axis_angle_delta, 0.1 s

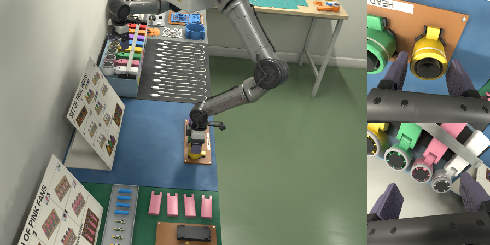R 150 -261 247, 0 -7 -100, -7 99 -7, 94. L 151 357 65, 0 0 -100, 63 78 0, 64. Base. Camera 1015 1210 1182, -52 -57 -64, -78 62 9

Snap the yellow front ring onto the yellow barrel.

left position: 0.0 0.0 0.1; gripper: 7.1
base: 0.0 0.0 0.0
